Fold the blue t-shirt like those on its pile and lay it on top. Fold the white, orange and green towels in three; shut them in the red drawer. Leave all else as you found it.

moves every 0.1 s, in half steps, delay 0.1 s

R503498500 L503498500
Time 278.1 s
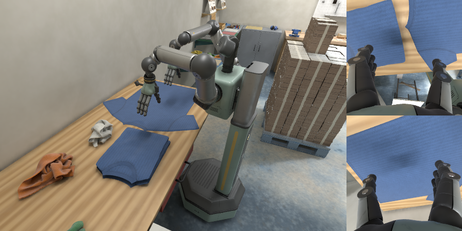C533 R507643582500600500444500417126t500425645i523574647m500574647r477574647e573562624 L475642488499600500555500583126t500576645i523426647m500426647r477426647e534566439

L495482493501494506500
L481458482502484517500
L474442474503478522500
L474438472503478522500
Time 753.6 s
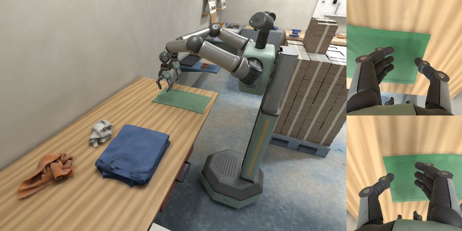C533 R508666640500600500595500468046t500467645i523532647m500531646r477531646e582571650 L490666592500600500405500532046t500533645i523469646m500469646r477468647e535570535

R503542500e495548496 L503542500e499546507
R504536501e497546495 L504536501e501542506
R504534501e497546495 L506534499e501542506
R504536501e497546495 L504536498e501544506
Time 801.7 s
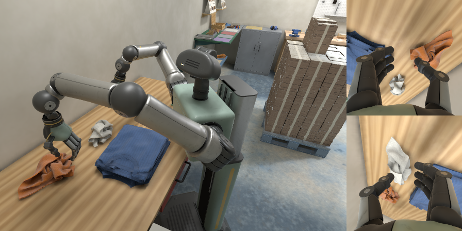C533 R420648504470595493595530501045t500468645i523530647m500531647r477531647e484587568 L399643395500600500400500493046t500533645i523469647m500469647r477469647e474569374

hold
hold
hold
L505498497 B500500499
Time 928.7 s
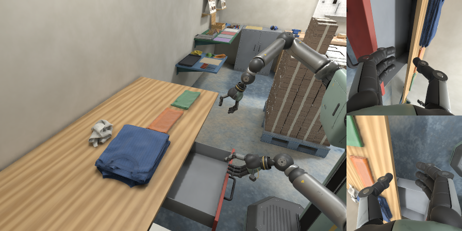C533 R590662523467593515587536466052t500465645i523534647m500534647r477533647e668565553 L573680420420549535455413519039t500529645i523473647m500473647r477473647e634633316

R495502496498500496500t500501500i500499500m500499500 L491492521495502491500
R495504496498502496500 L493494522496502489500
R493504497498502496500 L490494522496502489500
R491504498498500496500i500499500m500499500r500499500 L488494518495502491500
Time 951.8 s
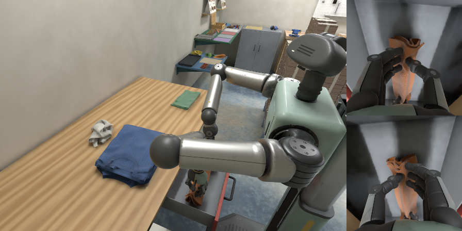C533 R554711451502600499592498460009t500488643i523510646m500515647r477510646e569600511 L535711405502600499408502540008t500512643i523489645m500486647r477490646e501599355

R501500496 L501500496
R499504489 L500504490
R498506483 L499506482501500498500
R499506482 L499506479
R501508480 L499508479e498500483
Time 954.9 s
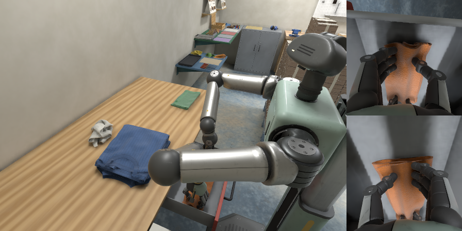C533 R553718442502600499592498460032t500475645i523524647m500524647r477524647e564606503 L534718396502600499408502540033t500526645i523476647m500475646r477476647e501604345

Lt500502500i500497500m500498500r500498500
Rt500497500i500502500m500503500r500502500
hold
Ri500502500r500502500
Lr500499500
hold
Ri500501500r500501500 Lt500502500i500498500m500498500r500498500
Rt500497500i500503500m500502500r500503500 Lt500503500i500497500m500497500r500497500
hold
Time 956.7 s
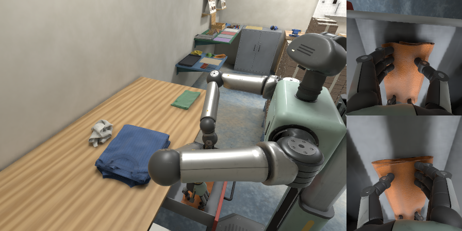C533 R553718442502600499592498460046t500468645i523531647m500531647r477531647e564606503 L533718396502600499408502540045t500532645i523469647m500470646r477470646e501604345

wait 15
R501492498 L502492501
R501486498 L502484501
R502480501 L501480498
R502478501 L501478498
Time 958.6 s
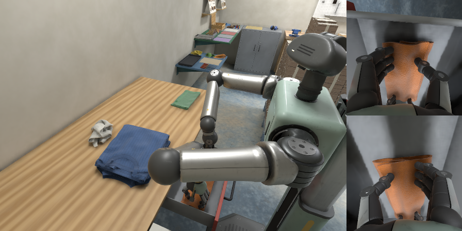C533 R553716442502600499592498460046t500468645i523531647m500531647r477531647e564605503 L533716396502600499408502540045t500532645i523469647m500469646r477470646e501603345

R503476500 L503476500
R503478500 L502478501
R500486500 L502486501
hold
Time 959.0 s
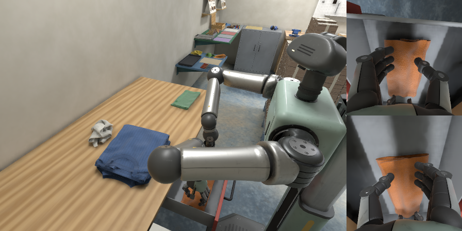C533 R553712442502600499592498460046t500468645i523531647m500531647r477531647e564602504 L533711396502600499408502540045t500532645i523469647m500469646r477470646e501600344

hold
hold
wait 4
R495496503503500505500t500501500i500499500m500499500r500499500 L491498505502500507500t500499500i500501500m500501500
R488496506506500512500t500502500i500498500m500498500r500498500 L478496511506500512500t500498500i500502500r500502500
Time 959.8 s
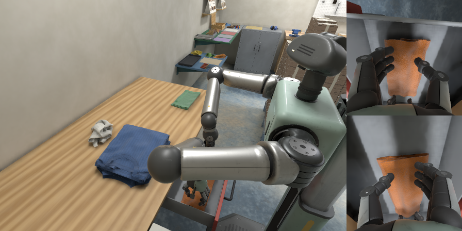C533 R553711442502600499592498460046t500468645i523531647m500531647r477531647e564602504 L533711396502600500408502540045t500532645i523469647m500469646r477470646e501599344

R485496506506500515500t500504499i500498499m500497499 L476496511508500516500t500497499i500501500r500501500
R483496505508500516500t500503500i500498500r500498500 L474496510508500516500t500493499i500503500m500503500r500503500
R483496505508500519500t500503499 L474496510508500519500t500498500
R485498506508500522500t500506498i500497499m500497499r500496499 L474498510508500522500t500498500m500501500
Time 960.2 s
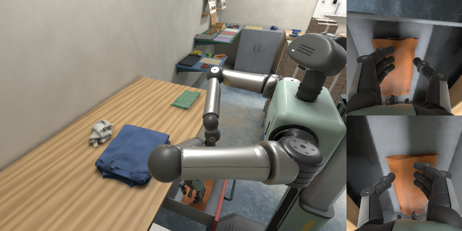C533 R549711443490599505591511461040t500470645i523529647m500529646r477529647e563601502 L527711399490599505409489539040t500529645i523471647m500471646r477471646e501599344

R488498506511500524500t500502500i500497500m500497500r500497500e484496472 L481500508511500524500t500494499i500504499m500503500r500504499e501502511
R493500502513500526500t500502500i500499500m500499500r500499500 L487500507511500524500t500497500i500503500r500503500e500508513
R497510500508500519500t500505499i500497500m500498500r500497499 L493508502508500519500t500496500i500505500m500504500r500504500e501522508
R503522500503498510500t500502500i500498500m500499500r500497500 L500520500t500497500i500504500m500504500r500504500e503532500
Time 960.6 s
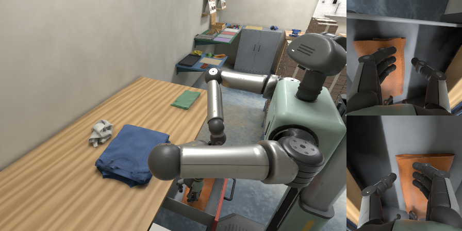C533 R546711444473595512588530462035t500473644i523526646m500526646r477526647e559601497 L522711401473595512412470538033t500525644i523475646m500474646r477475646e501600346

R503528500t500504500i500495500m500496500r500495500 L506528499502500504500i500505500m500504500r500504500e502534497
R506528499t500503501 L507528501t500498500m500504500r500504500e505540491
R506516499i500496500m500496501r500496500 L506516499t500498500i500501500m500501500r500501500
Rt500499500i500501500m500500501r500500501 Lt500494498i500503499m500502499r500502499
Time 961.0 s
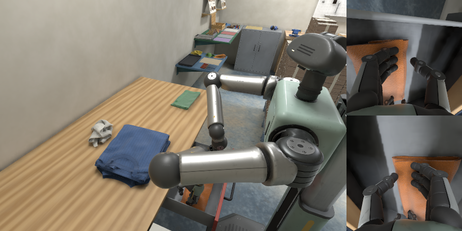C533 R546717444470595513587532463028t500477644i523522646m500523646r477522646e559605495 L523717401470595513413467538027t500523644i523480646m500478646r477479646e501607346

Rt500503499i500498500m500499500r500498500 Lt500499500i500501500m500501500r500501500
Rt500501500i500499500m500499500r500499500 Lt500497500i500502500m500501500r500501500
Rt500503500m500498500r500498500 Lt500502502i500499501m500500501r500500501
R501498506t500507498i500497499m500496499r500496499 L501498506t500499500i500501500
R500498513t500499500i500499500m500499500r500500499 L500498516t500502500i500499500m500501500
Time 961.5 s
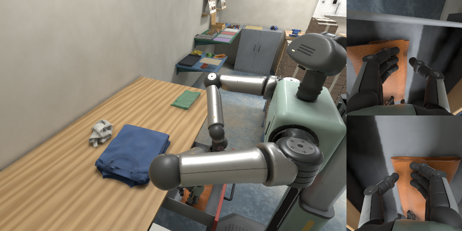C533 R546717444470595513587532463025t500479644i523521646m500521647r477520647e559606495 L523717400470594513413467538023t500520644i523481646m500479646r477480646e501608345

R501500518t500498501r500501500 L501498521t500501500m500501500
R501500521 L501500521
R501498518 L499500520
R501498518 L501498518
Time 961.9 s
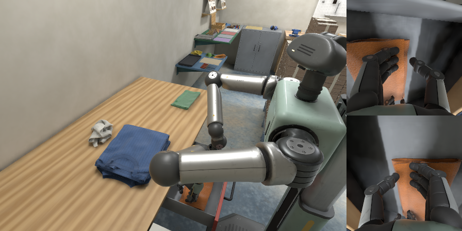C533 R546717448470595513587532463023t500479645i523520646m500520646r477520646e561605499 L522717404470595513413467538023t500521644i523480646m500480646r477480647e501608349

R501498518 L502498520
R499498520 L501498518
R499500520 L499498520
R501500521 L499498520
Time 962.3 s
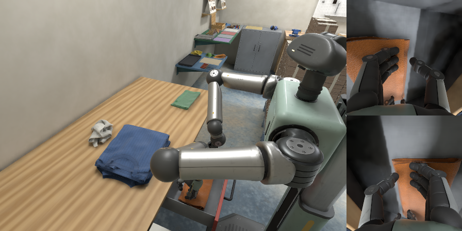C533 R545717452470595513587532463024t500479645i523520646m500520646r477520647e563604503 L522717408470595513413467538024t500521645i523480646m500480646r477480647e501609352

R501498518 L502498520
R501498518e518502519 L502498520
R501498518e522510527 L501500518
R501498518e524512527 L501500518
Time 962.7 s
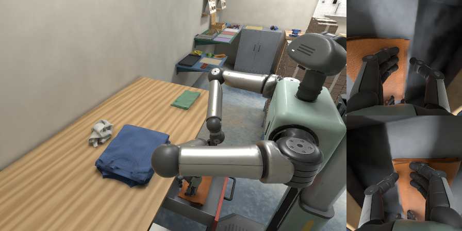C533 R545717456470595513587532463024t500479645i523520646m500520646r477520647e566604507 L522717413470595513413467538024t500521645i523480646m500480646r477480647e502609356

R503498512e517508517 L500498513
R502500504e508506509
hold
L503498500
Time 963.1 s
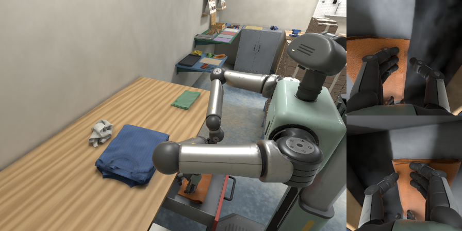C533 R545717459470595513587532463024t500479645i523520646m500520646r477520647e570606511 L521717416470595513413467538024t500521645i523480646m500480646r477480647e502609359

hold
hold
R505498497 L505498497
R511498493 L509498492
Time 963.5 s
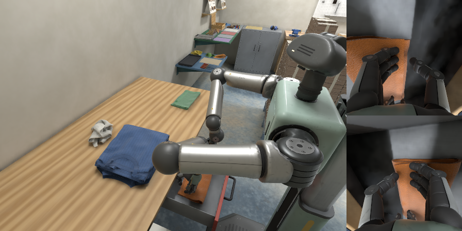C533 R545717459470595513587532463024t500479645i523520646m500520646r477520647e570606511 L522717416470595513413467538023t500521645i523480646m500480646r477480647e502609359

R512498492 L512498489
R512498492 L512500492
R512500492 L512500492
R512500492 L512498492
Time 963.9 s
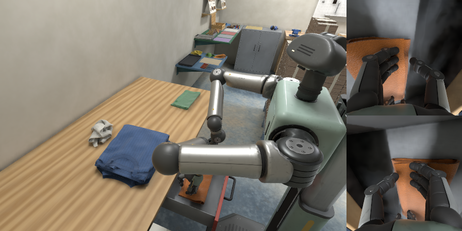C533 R547717458470595513587532463024t500479645i523520646m500520646r477520647e569606511 L523717414470594513413467538023t500521645i523480646m500480646r477480647e502610359

hold
R502498497
hold
hold
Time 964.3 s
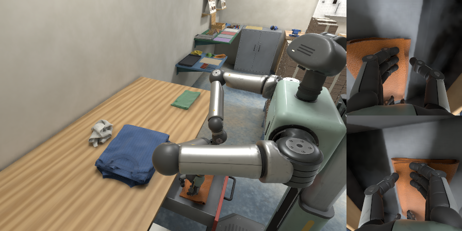C533 R548717457470595513587532463024t500479645i523520646m500520646r477520647e568607510 L525717413470594513413467538023t500521645i523480646m500480646r477480647e502610359

R502460497t500498500i500502500m500501500r500502500 L505462497498500499500t500503500i500498500m500498500r500498500
R504422495500502497500 L509424492
R508412493498502493500t500495500i500505500m500505500r500505500 L517410488498500493500t500505500i500495500m500495500r500495500e493430492
R509414492496500489500t500499500i500501500m500501500r500501500e509428507 L524414483496500489500t500502500i500498500m500498500r500498500e497418495
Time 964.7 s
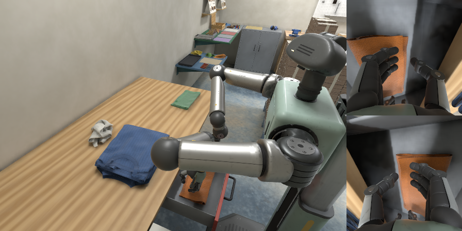C533 R549706456472595512587531462026t500477645i523521646m500521647r477521647e568601510 L526706412472595513413469538027t500523645i523479646m500479646r477478647e501605358

R507414491496500486500t500496500i500504500m500504500r500504500 L525414482493500489500t500504500i500495500m500495500r500496500e502414488
R505412491496500486500t500499500i500501500m500501500r500501500 L518412487493500487500t500502500i500498500m500498500r500498500e510400488
R497416498494502485500t500495500i500505500m500505500r500504500e528424512 L503416493491500485500t500504500i500496500m500496500r500496500e512408472
R482414506493502487500t500499500i500501500m500501500r500501500e535414510 L485414503493500487500t500502500i500499500m500499500r500498500e512428456
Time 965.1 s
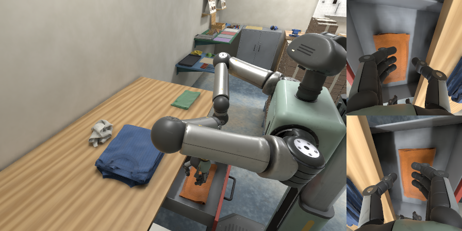C533 R550688454481598509590521461032t500474645i523524646m500524647r477525647e571585511 L530687409481598509410479539034t500527645i523475646m500475647r477475647e502585356

R467420512493502487500t500496500i500504500m500504500r500504500e537430512 L469418513494502485500t500504500i500497500m500497500r500497500e512448453
R453426517494502485500t500497500 L454424519494502485500e513458462
R443442523494502485500 L441442522493502487500t500502500e510468478
R435454527494502488500 L432454528494502488500e514460498
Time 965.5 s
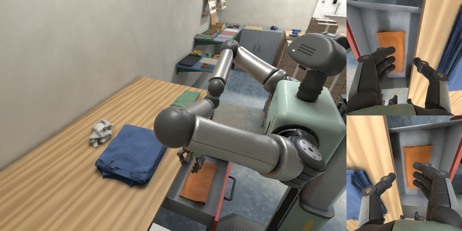C533 R542671457492600504591509459039t500471645i523528646m500528647r477528647e578570514 L523670412492600504409491541041t500530645i523472646m500472647r477472647e505571347

R429464531496502489500 L424464534495502491500e513464516
R427474531496502492500 L421474534496502492500e507484526
R425484533498502493500 L421484534498502493500
R428490532498502493500 L424488534497500495500
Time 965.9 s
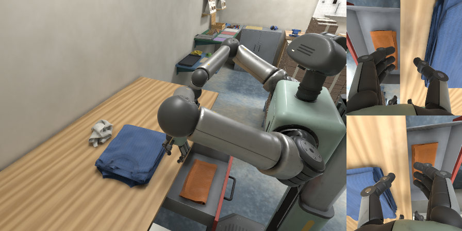C533 R526664464500600500591500458041t500470645i523529646m500529647r477529647e578567512 L506663419500600501409500542041t500530645i523471646m500471647r477471647e507565349

R458494518 L454496519497500498500
R488498506
L506498499502500501500
L507496498
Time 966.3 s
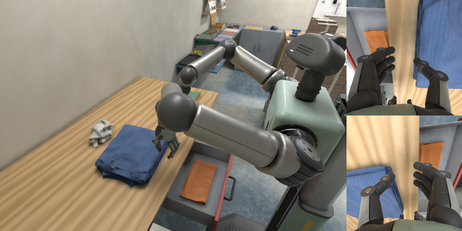C533 R518663468502600499590497457041t500470645i523529646m500529647r477529647e575567508 L497663423502600499410502543041t500530645i523471646m500471647r477471647e507565354

hold
hold
hold
R501500498 L500500500
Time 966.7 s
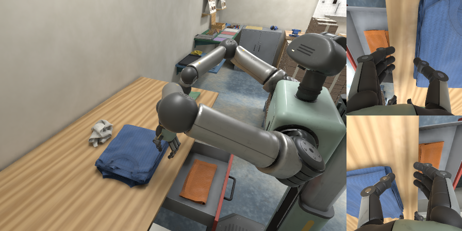C533 R518663468502600499590498457041t500470645i523529646m500529647r477529647e575567509 L497663423502600500410502543041t500530645i523471646m500471647r477471647e507566354

L501500498
hold
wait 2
B500498500
B500493500
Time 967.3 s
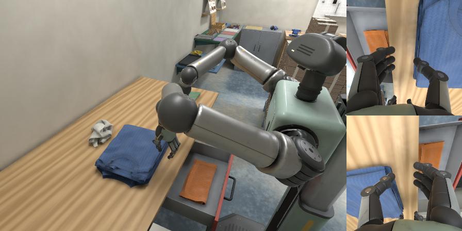C533 R518663468502600499590498457041t500470645i523529646m500529647r477529647e574567508 L497663423502600500410502543041t500530645i523471646m500471647r477471647e507566354

B501486500
B501478500
B502471500
B502465500
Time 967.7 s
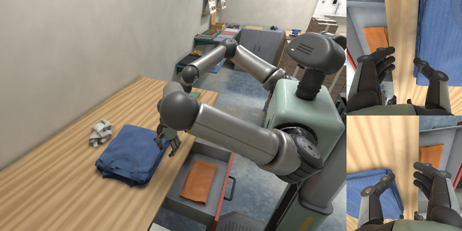C533 R520663472502600500590498457041t500470645i523529646m500529647r477529647e577567514 L499663427502600500410502543041t500530645i523471646m500471647r477471647e509566359

B502459500
L503498500 B502454500
B503448500
B503444500
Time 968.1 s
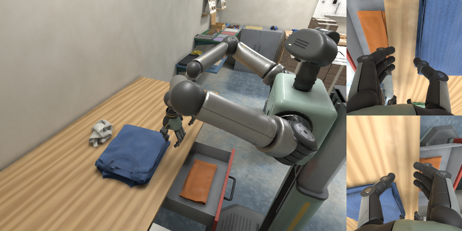C533 R526663489502600500590498457041t500470645i523529646m500529647r477529647e583567530 L505663444502600500410502543041t500530645i523471646m500471647r477471647e516566376

B503439500
B504435500
B504432500
B504432500
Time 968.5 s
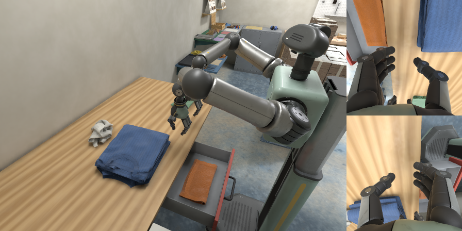C533 R536663514502600500590498457041t500470645i523529646m500529647r477529647e592567555 L515663469502600500410502543041t500530645i523471646m500471647r477471647e525566401

B503429500
B503430500
B504429500
B504432500
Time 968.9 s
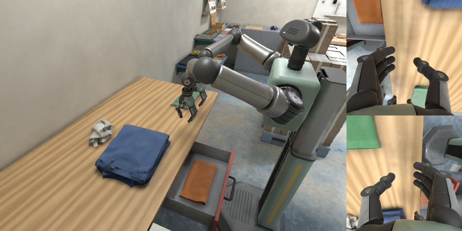C533 R547663543502600500590498457041t500470645i523529646m500529647r477529647e604567584 L526663498502600500410502543041t500530645i523471646m500471647r477471647e537566430

B504432500
B504435500
B503438500
B503441500
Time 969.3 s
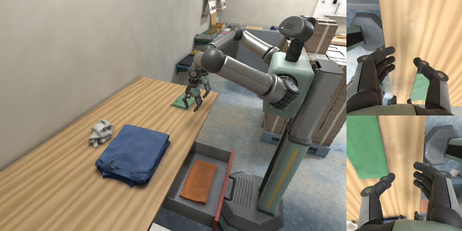C533 R557663572502600499590498457041t500470645i523529646m500529647r477529647e614567612 L537663527502600499410502543041t500530645i523471646m500471647r477471647e547566458

B503446500
B503452500
B502457500
B502464500
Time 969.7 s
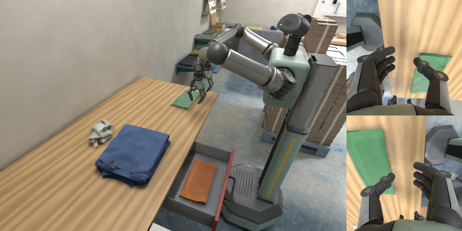C533 R566663595502600499590498457041t500470645i523529646m500529647r477529647e623567635 L546663550502600499410502543041t500530645i523471646m500471647r477471647e556566481

B501470500
B501476500
B501483500
B501491500
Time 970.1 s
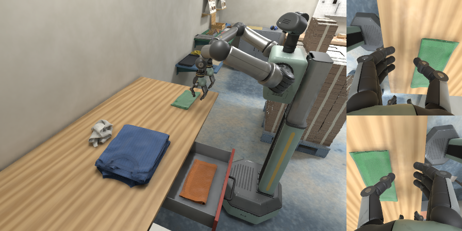C533 R571663608502600499590498457041t500470645i523529646m500529647r477529647e628567648 L551663562502600499410502543041t500530645i523471646m500471647r477471647e561566493

hold
R499498494
hold
hold
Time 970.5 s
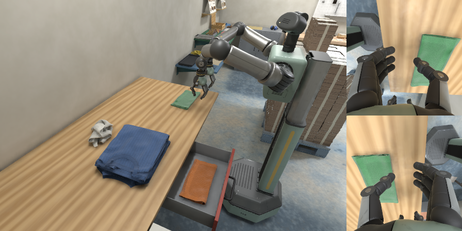C533 R572663609502600499590498457041t500470645i523529646m500529647r477529647e629567650 L551663564502600500410502543041t500530645i523471646m500471647r477471647e561566495

hold
R472512513 L470512515
R438524523 L437524524
R424530524 L422532527
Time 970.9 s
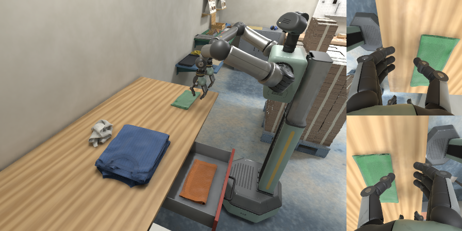C533 R570664610502600500590498457041t500470645i523529646m500529647r477529647e627568649 L549664565502600500410502543041t500530645i523471646m500471647r477471647e561567497

R427530524500498500500 L423530526500498500500
R429528525499498502500 L428528527
R438524523 L436524526
R464512513 L462514516
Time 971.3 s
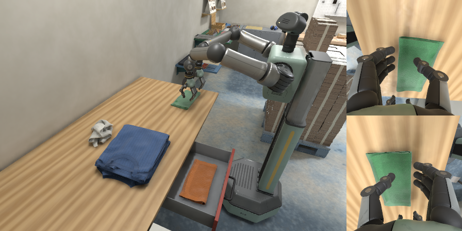C533 R552671616503600499591497458041t500470645i523529646m500529647r477529647e618575640 L531671571503600499409503542041t500530645i523471646m500471647r477471647e561573509

R490502503
hold
hold
R503498500
